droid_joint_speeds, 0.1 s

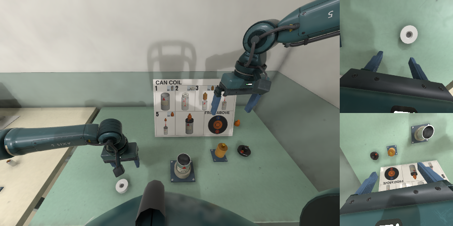R joints -24 147 23 113 -45 62 -144, 403 -244 1080, 0 0 -100, 0 100 0, 110. L joints 76 42 -98 119 -108 80 -101, 360 138 857, 0 0 -100, 0 100 0, 71. Torso joints 408. Base. Camera 113 -9 1343, 74 -8 -67, -10 -99 0

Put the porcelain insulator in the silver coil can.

[0.00, 0.00, 0.00, 0.00, 0.00, 0.00, 0.00, 0.00, -0.03, 0.10, -0.03, 0.22, -0.08, 0.02, 0.12, 0.38, 0.000, 0.000, 0.000, 0.00]
